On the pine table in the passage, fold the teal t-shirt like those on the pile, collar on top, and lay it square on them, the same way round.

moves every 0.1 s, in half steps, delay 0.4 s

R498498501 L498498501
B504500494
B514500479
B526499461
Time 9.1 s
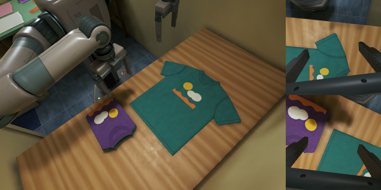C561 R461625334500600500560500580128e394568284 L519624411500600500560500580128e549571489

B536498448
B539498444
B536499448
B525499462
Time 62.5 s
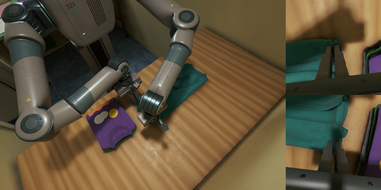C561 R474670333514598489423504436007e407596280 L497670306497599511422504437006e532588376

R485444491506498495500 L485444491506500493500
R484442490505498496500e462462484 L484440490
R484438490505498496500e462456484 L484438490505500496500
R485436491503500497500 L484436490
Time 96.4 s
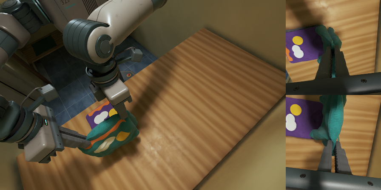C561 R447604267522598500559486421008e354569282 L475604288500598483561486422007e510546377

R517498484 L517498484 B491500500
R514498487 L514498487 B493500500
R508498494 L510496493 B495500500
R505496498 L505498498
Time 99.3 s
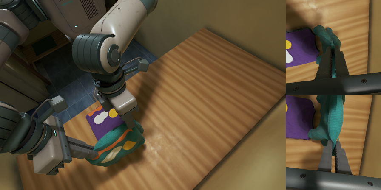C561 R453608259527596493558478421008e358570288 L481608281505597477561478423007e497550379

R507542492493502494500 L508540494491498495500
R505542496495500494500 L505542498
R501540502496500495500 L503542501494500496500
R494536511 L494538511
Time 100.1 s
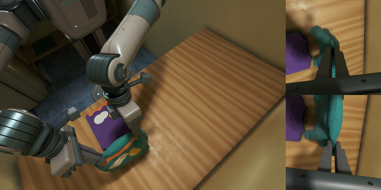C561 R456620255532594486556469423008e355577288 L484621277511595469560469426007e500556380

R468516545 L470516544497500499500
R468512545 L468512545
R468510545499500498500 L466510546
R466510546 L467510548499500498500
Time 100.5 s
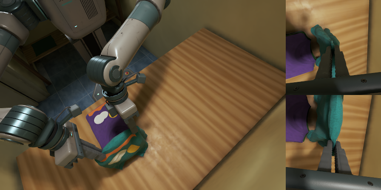C561 R452626260533593484555467423008e349580289 L480627282512594468559467426007e504558382

R467510548 L465512549e511512506
R466512546499500498500 L464516547e514574502
R468516545e477508508 L465518544500500500500e515628504
R469522543497500499500e465506509 L471524542498500501500e506656504
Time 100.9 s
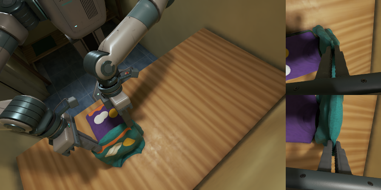C561 R446629267534593483555466424008e342582290 L474629289512593467559466427007e508558384

R472526541 L474526540497500499500e496646506
R472530539 L474530540e485630507
R472532539499500498500 L472532539497500497500e478614505
R471534537 L473534537497498497500e477600508
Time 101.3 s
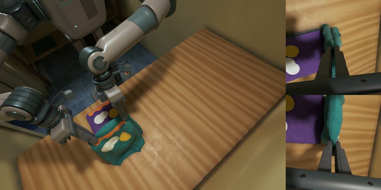C561 R441632274535592483555465424008e334583292 L468632296513593466559465427007e511566386

R473534538499500498500 L473536537e476592511
R475536538497500499500 L474534536497498497500e474586512
R475534538 L474536536e473580512
R475534538497500499500 L474534536497500497500e474576514
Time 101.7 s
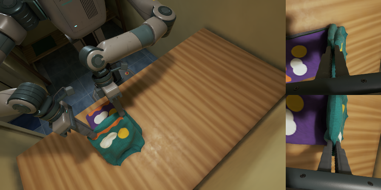C561 R436637280535592482554464424008e328584294 L464637302514593465558464427007e511589387

R474532536497500497500 L474534536e474570516
R474532536 L474532536497500497500e474564516
R475530533 L474530536e474560516
R475528533497500499500 L476528535498500496500e474556516
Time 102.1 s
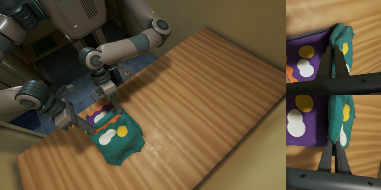C561 R431643286536591480554463425008e323587296 L459644308515592464559462428007e507604389

R476528535497500497500 L477528532e474554516
R478526534 L477526532497500497500e477550517
R477524532 L476526530e477546517
R478524530497500499500 L478524530497500497500e480544518
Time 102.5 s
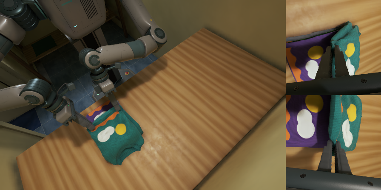C561 R427649292537590479553461425008e318588298 L455650314516591462558460429007e503616392

R480522529497500497500 L478524530e477540517
R480522529 L480522529497500497500e479538516
R480520529 L480520529e481536517
R480520529499500498500 L482518528e481534515
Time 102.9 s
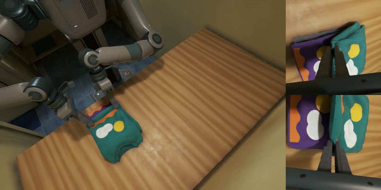C561 R423654297538590478553459426008e314590300 L451655319518590461557458430007e499625395

R483516525 L483516525e481530515
R483514525497500499500 L483516525497500499500e482528515
R484512523497500499500 L484514523e484524514
R484514523 L484514523e483524512
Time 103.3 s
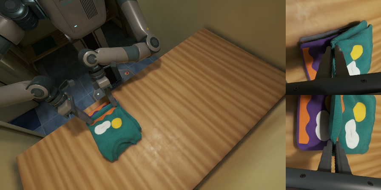C561 R420658301539589476552457426008e310591302 L447659323519589459557456430007e495632398

R486512522 L486510522499500498500e485520511
R486510522 L488510521e485520511
R489508518497500499500 L489508518
R491506515 L492506512
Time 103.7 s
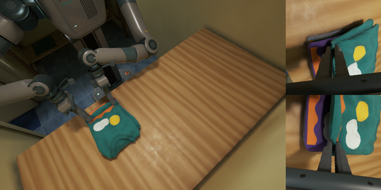C561 R417661305540588475552456427008e308592304 L444662327519589459557456431007e492637401

hold
hold
hold
hold
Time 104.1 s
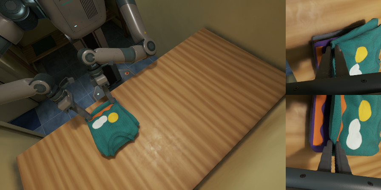C561 R414663308541588474551455427008e306592305 L442663330520589458556455431007e490640403

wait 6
L500498504498498501500
hold
hold
L501498502
hold
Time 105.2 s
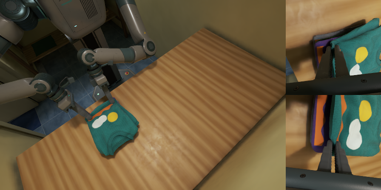C561 R414663308541588474551454427008e305592305 L442664330520589458556455431007e489641403

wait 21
R501498502
R502498499 L503498501 B498500500
R505498498 L505498498 B496500500
R508496494 L508498494 B494500500
R511496491 L511496491 B492500500
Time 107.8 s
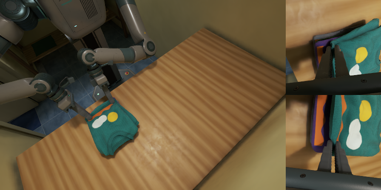C561 R414663308541588474551454427008e305592305 L442664330520589458557455431007e489641404

R515496484 L515498484 B490500500
R519498483 L518498481 B488500500
R520498480 L520498480 B487500500
R521498479 L521498478 B486500500
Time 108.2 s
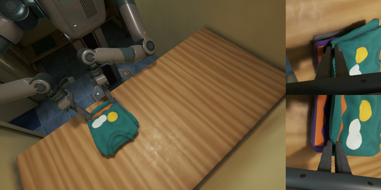C561 R414663309541588474551455427008e305592306 L442664330520589458557455431007e489641405

R522498477 L522498477 B485500500
R525498473 L525498473 B484500500
R525498473 L525496473 B483500500
R525496473 L527496472 B483500500
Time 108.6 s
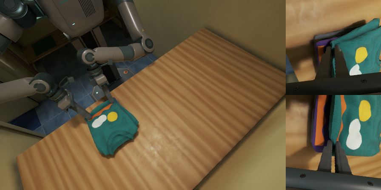C561 R414663309541588474551455427008e304593309 L441664331520589458557455431007e487640408

R525496473 L525498473 B483500500
R525496473 L523498474 B484500500
R524498476 L524498476 B485500500
R522498477 L522496477 B486500500
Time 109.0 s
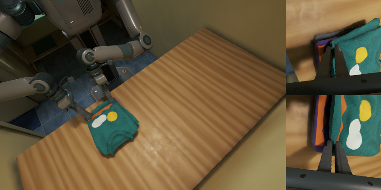C561 R413663309541588474551455427008e303594312 L441664331520589458557455431007e484638412

R521498479 L521498479 B487500500
R519498483 L518498481 B489500500
R515498484 L515498484 B491500500
R512498488 L512498488 B493500500
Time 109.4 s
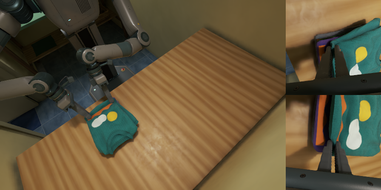C561 R413663309541588474551455427008e302595316 L441664331520589458557455431007e481636416

R509498491 L509498491 B494500500
hold
hold
R501498502
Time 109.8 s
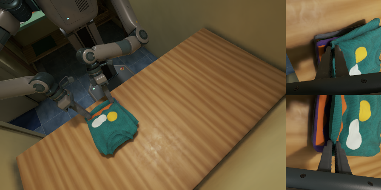C561 R413663309541588474551455427008e302596318 L441664331520589458557455431007e479634419

hold
L501498502
hold
hold
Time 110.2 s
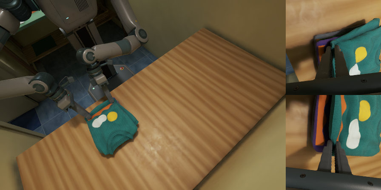C561 R414663309541588474551455427008e302596319 L441664331520589458557455431007e479634420

hold
R499496503501500502508 L499496503501500502508
R500496504503500503522 L500496504503500503522
R498494505506500504500 L496494506506500504500
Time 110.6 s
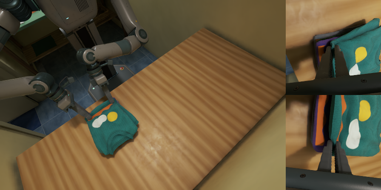C561 R414663309541588474551455427008e302596319 L441664331520589458557455431007e479634420

R496492511507498506504 L495492509507500506504
R491490515510498508500 L490490516510500508500
R486486522515498513504 L486488522517502512504
R479484527521498517500 L478484530521502517500
R475480533524498520508 L477478532524502520508e495478480
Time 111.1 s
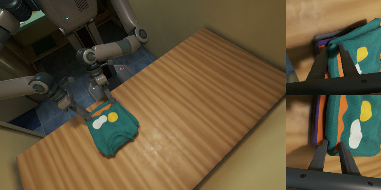C561 R413663309540589476552456426030e303596319 L441664331519590460557457430029e478633419

R477470532523498518500 L477470532523502518500e500470476
R480460529521498517510 L481460526522502514510e509456472
R490448516515498513500 L490450516516500510500e517446470
R499440503510498508509 L499440503510500508509e524434470
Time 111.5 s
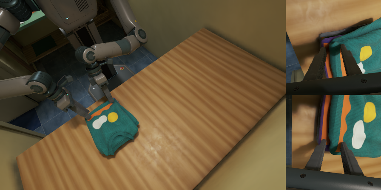C561 R411662312534593483555466424038e304594318 L439662333512594467559466427037e477632418

R509436487 L512436488e522434470
R517436475503500503505 L520436476504500505505e512436468
R522442466503500503500 L522442466e513434470
R525452462 L523452463e514434474
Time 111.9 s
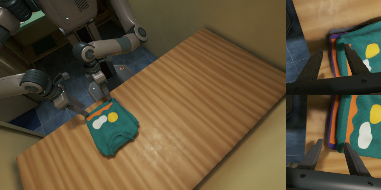C561 R408656316525597496559481421056e306591316 L435656338503598479561482423055e478626414

R520466467 L520468467e512444479
R513478476 L513480476
R506488489 L508488488
hold
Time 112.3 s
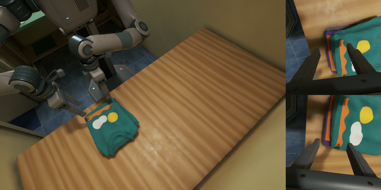C561 R410645312523597499560485421070e310587314 L438646334500598482562486423069e482615409

hold
R501498502
hold
hold
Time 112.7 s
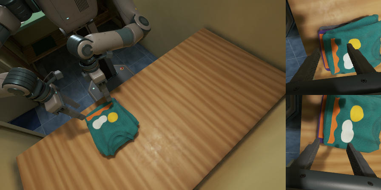C561 R413641307522598500560486421070e314585312 L441642329500598483562486423069e483608406

hold
R499506503 L499508503503500501500
R499518503503502501497 L499518503503502503500
R499530503504502505500 L499530503506502504500
R499536503507502506500 L499536503506502504500
R499540503 L500540500506502504500
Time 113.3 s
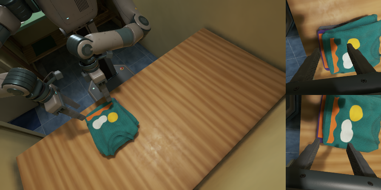C561 R413641307522598499560486421070e314585312 L441642329500598482562486423069e483608406

R499544503506500504500 L498544501504502505500
R499546503504500505500 L498546501504504505500
R499546503504500505500 L499548503504502505500
R501544502503502503500 L501546502503502503500
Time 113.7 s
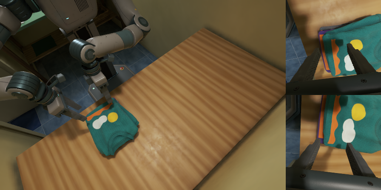C561 R413645307520598501559489420067e315587312 L441646329498599485561490422069e483609406

R501544502503502503500 L501544502503500503500
R499542503 L499540503
R499538503501500502500 L499536503501500502500
R499532503 L500532504
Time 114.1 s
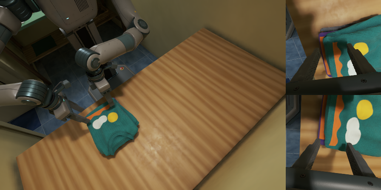C561 R413653307518598505559493420067e316590313 L440654328495599489560494420069e481613407

R501528502 L502526504
R501522502500500500500 L500522504
R501518502 L499516503
L499510503
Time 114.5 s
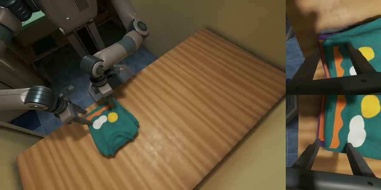C561 R412661307516598506559495419067e317594313 L440662328494599490560496420069e480616408

L501504502
hold
R500498504
hold
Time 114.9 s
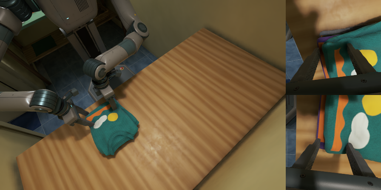C561 R413666307516598507559496419067e317596314 L440666328494599490560496420069e480618409

hold
R499502503 L499502503
R501504502 L499504503
R501504502
L502502504
L502500504
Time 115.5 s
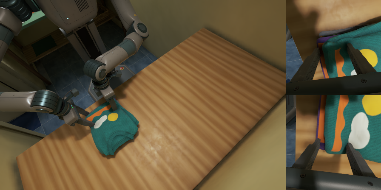C561 R413666307516598507559496419067e317596314 L440667328494599490560496420069e480618409

hold
R499498503
hold
hold
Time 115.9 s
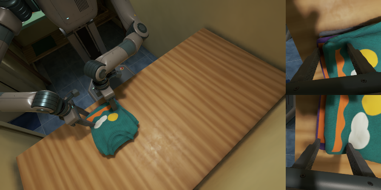C561 R413667307516598507559496419067e318596314 L440668328494599490560496420069e480619410

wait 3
R501494502510498507500 L499492503510500507500
R501490502517498512492 L499488503517502512493
R504488500516498510500 L502488499517502512500
R504492498508498507493 L504492498510500507493
R503494497 L505496498
R504496498500500500493 L503494497498500501493
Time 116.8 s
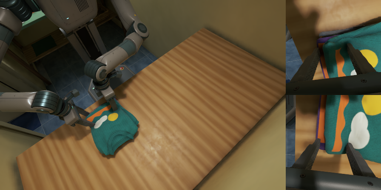C561 R412667307516598508559497419067e318596314 L440668328493599491560497420069e480619409

R505496498 L505496496497500499500
R506498495499500498493 L506498495497500499493
R506498495 L506500495
R505498496497500499494 L506498495500500500493
